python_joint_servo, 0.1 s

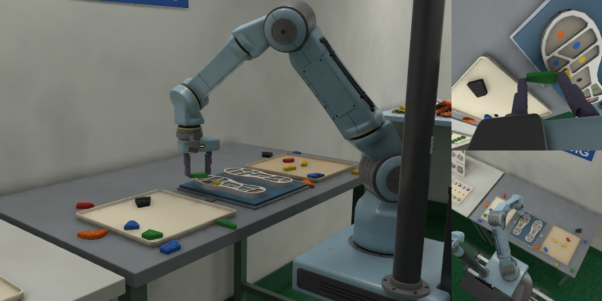R joints -45 31 -32 103 4 60 14, 518 191 66, 0 0 -100, -44 -90 0, 45. Torso joints 389. Base. Camera -365 1087 382, 63 -75 -20, -76 -65 0
arm.servo_j([-0.789, 0.547, -0.553, 1.791, 0.075, 1.053, 0.253])
arm.gripper.move(0.045)
torso.move(0.389)
base.move(0.000, 0.000, 0.000)

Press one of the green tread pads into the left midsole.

arm.servo_j([-0.817, 0.462, -0.659, 1.952, 0.102, 0.995, 0.435])
arm.gripper.move(0.037)
